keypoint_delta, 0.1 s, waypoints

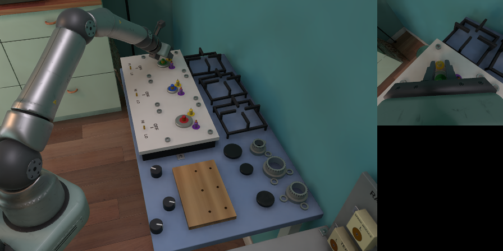R -92 764 1232, 37 71 60, 85 0 -52, 23. Base. Camera 854, 0 69 72, 100 0 0

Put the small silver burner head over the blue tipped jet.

R511478482500501498496507494 B500500500
